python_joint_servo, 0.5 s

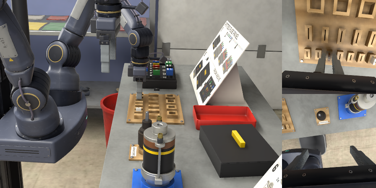R joints -8 -8 -6 88 -21 99 -1, 325 -329 291, 0 0 -100, 0 -100 0, 110. L joints -18 27 8 114 -28 52 48, 379 87 37, -1 0 -100, 5 -100 0, 16. Torso joints 451. Base. Camera 477 -1353 596, -6 93 -36, 100 7 2
right.servo_j([-0.137, -0.132, -0.100, 1.543, -0.368, 1.733, -0.021])
right.gripper.move(0.110)
left.servo_j([-0.309, 0.464, 0.142, 1.986, -0.482, 0.916, 0.833])
left.gripper.move(0.016)
torso.move(0.451)
base.move(0.000, 0.000, 0.000)

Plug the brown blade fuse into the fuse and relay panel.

left.servo_j([-0.308, 0.464, 0.142, 1.984, -0.481, 0.917, 0.831])
left.gripper.move(0.000)
